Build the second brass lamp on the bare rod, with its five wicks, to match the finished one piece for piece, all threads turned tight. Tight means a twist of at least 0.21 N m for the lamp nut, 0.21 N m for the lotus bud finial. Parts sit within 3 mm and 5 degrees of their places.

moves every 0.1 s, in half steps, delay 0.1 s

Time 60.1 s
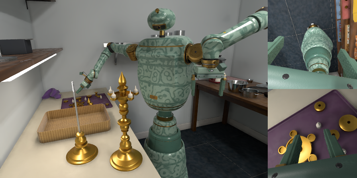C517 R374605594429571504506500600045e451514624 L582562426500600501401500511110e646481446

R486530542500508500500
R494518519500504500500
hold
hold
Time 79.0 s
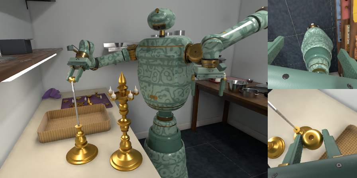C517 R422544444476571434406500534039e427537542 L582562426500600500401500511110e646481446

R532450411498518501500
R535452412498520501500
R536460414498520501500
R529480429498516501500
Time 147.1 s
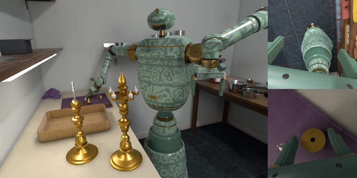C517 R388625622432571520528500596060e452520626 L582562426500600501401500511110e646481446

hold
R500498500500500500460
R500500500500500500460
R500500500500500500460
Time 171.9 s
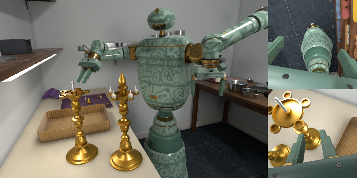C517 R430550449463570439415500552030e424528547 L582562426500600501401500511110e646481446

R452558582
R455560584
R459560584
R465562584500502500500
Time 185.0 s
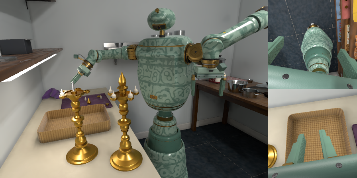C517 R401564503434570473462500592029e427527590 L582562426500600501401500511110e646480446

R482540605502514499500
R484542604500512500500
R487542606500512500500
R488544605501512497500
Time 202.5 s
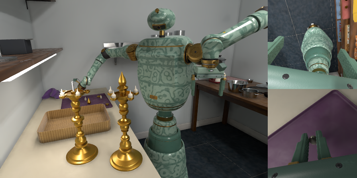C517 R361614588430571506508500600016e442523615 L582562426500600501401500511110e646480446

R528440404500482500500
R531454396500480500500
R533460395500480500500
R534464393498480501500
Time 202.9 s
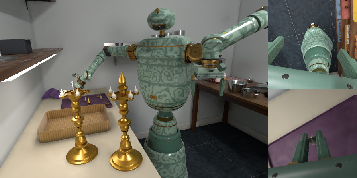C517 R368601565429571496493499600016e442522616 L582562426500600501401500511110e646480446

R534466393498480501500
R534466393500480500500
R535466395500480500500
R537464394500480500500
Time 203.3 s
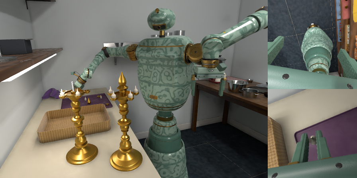C517 R374594545430571487481500598016e438524611 L582562426500600501401500511110e646480446

R537462394500480500500
R536458397500480500500
R536458397500480500500e471508451
R536458397497480499500e471504447
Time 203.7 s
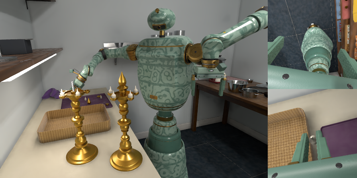C517 R382586522433571477467499594016e432528602 L582562426500600501401500511110e646480446

R534454399498478501500e472500444
R537456400500478500500
R536452398500480500500
R537452400500480500500
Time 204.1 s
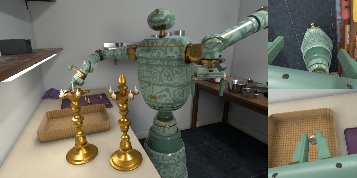C517 R390577500438571466452500588016e426528588 L582562426500600501401500511110e646480446

R538452402500480500500
R538448402498480501500
R538448402498480501500
R536446403500480500500
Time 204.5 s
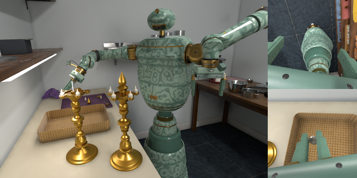C517 R397566479443570458440500580016e423527573 L582562426500600501401500511110e646480446

R538444404499482498500
R539442406498482501500
R537442407498482501500
R537442407500482500500
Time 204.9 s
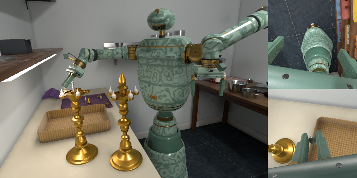C517 R405555459450571450430500571016e422523555 L582562426500600501401500511110e646480446

R538442409500482500500
R540444408498484501500
R539448406498484501500
R542464401498482501500
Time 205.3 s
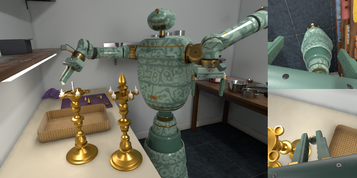C517 R413543439456571445422500562016e427518537 L582562426500600500401500511110e646480446

R540484403498482501500
R529518429498486501500
R516538462498492501500
R504532488
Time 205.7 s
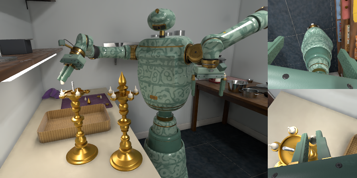C517 R421542421463571440415500553016e433519524 L582563426500600501401500511110e646480446

hold
hold
hold
R501510502
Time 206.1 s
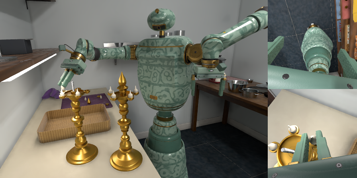C517 R421545420463570439415500552016e433520524 L582562426500600501401500511110e646480446

R499518503e499502503
R499520503
R499514503
R501510502
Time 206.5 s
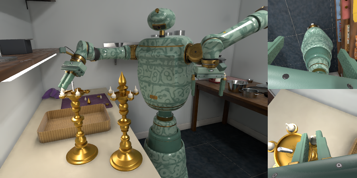C517 R421549420463570439415500552016e432521525 L582562426500600501401500511110e646480446

hold
hold
R500502500502500499513
hold
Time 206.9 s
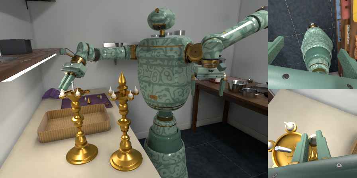C517 R421549420463570439415500552018e432521525 L582562426500600501401500511110e646480446

hold
R501496502
R501482502
R501460502
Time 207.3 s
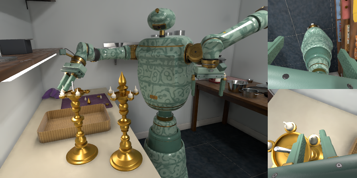C517 R421548420463571440415500552029e433521525 L582562426500600501401500511110e646480446

R489446517500504500500
R472448545500508500500
R454470571500512500500
R443498588500516500500
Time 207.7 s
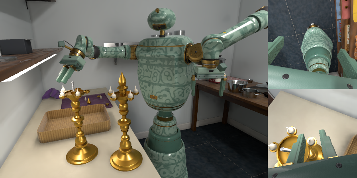C517 R415539429460571442418500557029e429516531 L582562426500600501401500511110e646480446

R439520594500518500500
R439532594500518500500
R441536593500518500500
R444540594502518499500
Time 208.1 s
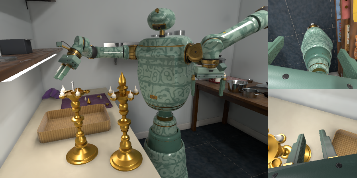C517 R404543446453570446424500566029e424520548 L582562426500600501401500511110e646480446

R446540595502518499500
R451540596502518499500
R455540596500518500500
R458542597500520500500
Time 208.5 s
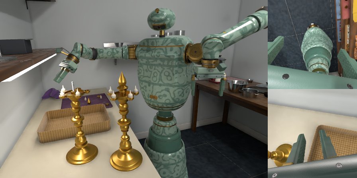C517 R393552466447571453434500575029e422524566 L582562426500600501401500511110e646480446

R462542598500520500500e507506581
R467542600502518499500
R470542601502518499500
R473542604500520500500
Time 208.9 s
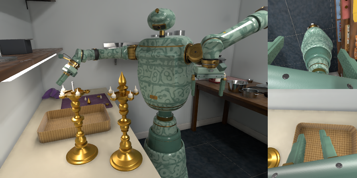C517 R385561487441571461445500583029e424525583 L582562426500600501401500511110e646480446

R480544604500520500500
R483544603502520499500
R486544604502520499500
R487542606500520500500
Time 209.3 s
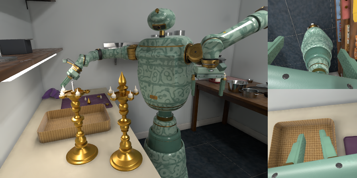C517 R381571509436571470457500590029e430526599 L582562426500600501401500511110e646480446

R491542606500520500500
R493542605500518500500
R495542605500518500500
R497540606500518500500
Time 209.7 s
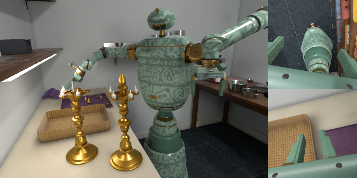C517 R379580532432570479470500595029e438523612 L582562426500600501401500511110e646480446

R500540607502518499500
R502540606502518499500
R504540606500518500500e542486542
R504538607500518500500
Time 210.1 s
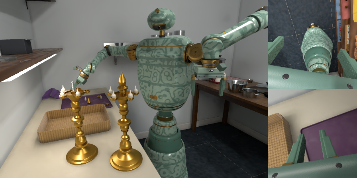C517 R379588554430571488483500599029e447519621 L582562426500600501401500511110e646480446

R506538607500518500500
R509538608502518499500
R508540606500518500500
R510542605500516500500e532496522
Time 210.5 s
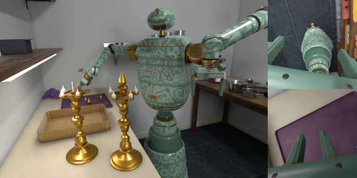C517 R381598580429570498498500600029e455516627 L582562426500600501401500511110e646480446

R509544603500516500500
R509548602500516500500
R507550587499514498500
R506550562499510498500
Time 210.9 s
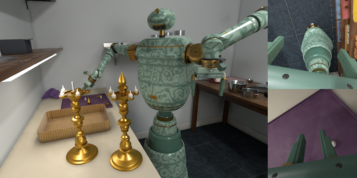C517 R382607599429570505508500600029e459516630 L582562426500600501401500511110e646480446

R505536535502506499500
R503516514
hold
hold
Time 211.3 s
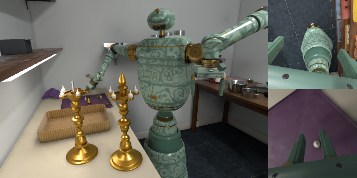C517 R383613605430571508511500599029e458518629 L582562426500600501401500511110e646480446

hold
R500520500
R500538500
R499546498
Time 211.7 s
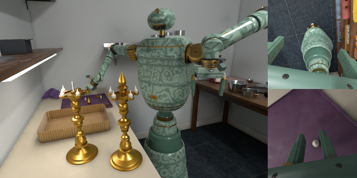C517 R383617605430571508511500599029e455520628 L582562426500600501401500511110e646480446

R500546500
R501538502
R500524500e478506481
R502512499e485500489
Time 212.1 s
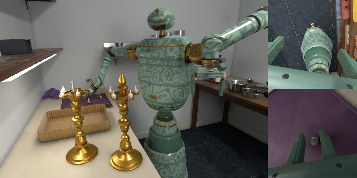C517 R383625605430571508511500599029e450523624 L582562426500600501401500511110e646480446

Re493500494
hold
R501500502500500500497
hold
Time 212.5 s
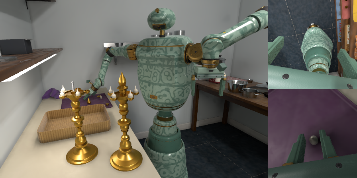C517 R383625605430571508511500599026e449523623 L582562426500600501401500511110e646480446

R500498500500500500497
hold
R500500500500500500497
hold
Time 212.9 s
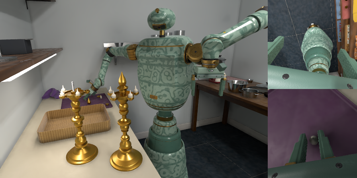C517 R383625605430571508511500599020e449523623 L582562426500600501401500511110e646480446

R500500500500500500497
hold
R502498499500500500497
hold
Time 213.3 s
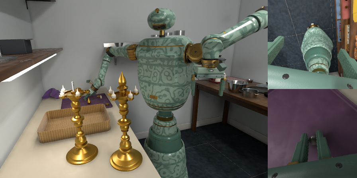C517 R383625605430571508511500599016e449523623 L582562426500600501401500511110e646480446

R500500500500500500497
hold
R500500500500500500497
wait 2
R501474497e512484510 Le501500502
R501448491500498500500e525468521
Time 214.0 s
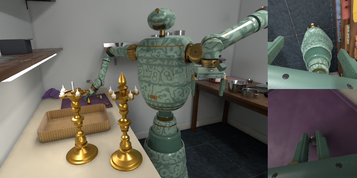C517 R383624605430571508511500599016e450522624 L582562426500600501401500511110e646480446

R504426471500492500500
R508418443500486500500
R511426421500480500500
R511438406500478500500
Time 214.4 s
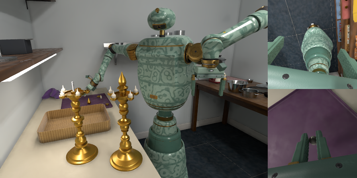C517 R385610597430571503504500600016e456514628 L582562426500600501401500511110e646480446

R513450399498476501500
R516458396498474501500
R517460393500474500500
R519462392500474500500e482510487
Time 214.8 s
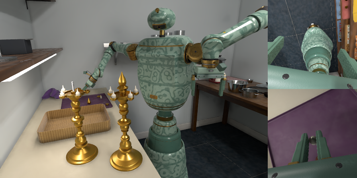C517 R388599575430571491487500599016e454513626 L582562426500600501401500511110e646480446

R521462392498474501500e482518487
R523462393498474501500
R527460396500474500500
R529460397500474500500
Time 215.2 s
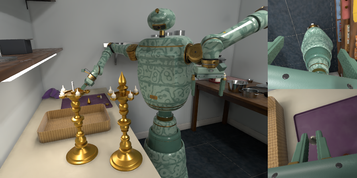C517 R392591552433571477468500595016e449516623 L582562426500600501401500511110e646480446

R531460396500474500500
R534460399498474501500
R537458400498474501500
R540458402500474500500
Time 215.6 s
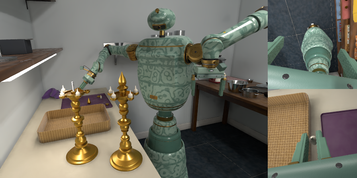C517 R399583530439571465451500587016e442520616 L582562426500600501401500511110e646480446

R540458403500474500500
R544456402500474500500
R547456403500474500500
R550456406498474501500
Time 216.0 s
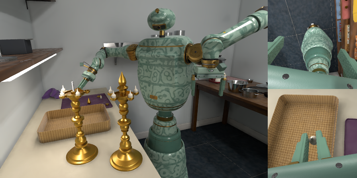C517 R408574509446571455435500576016e433526604 L582562426500600501401500511110e646480446

R551458408498476501500e463512426
R555458408500476500500e464510417
R558456410500476500500e468508416
R560458411497476499500
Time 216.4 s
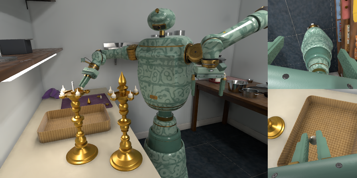C517 R419565490455571446423499563016e426529587 L582562426500600500401500511110e646480446

R561458413497476499500
R564460416500476500500
R564460416500476500500
R567460417500476500500
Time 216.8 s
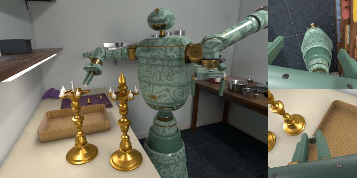C517 R432556471466571438413500549016e422528568 L582562426500600500401500511110e646480446

R567458417498476501500
R564460420498476501500
R554466434498480501500
R541474450499486498500
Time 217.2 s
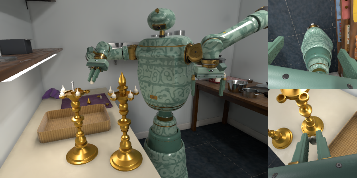C517 R447547452477571433405499532016e423525549 L582562426500600501401500511110e646480446

R522486474499492498500
R508494493
hold
hold
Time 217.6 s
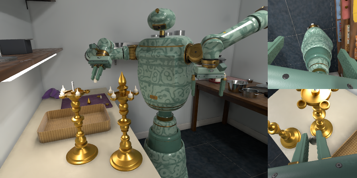C517 R450545448480571432404500528016e424525545 L582562426500600501401500511110e646480446

hold
hold
B501503498
B505511493
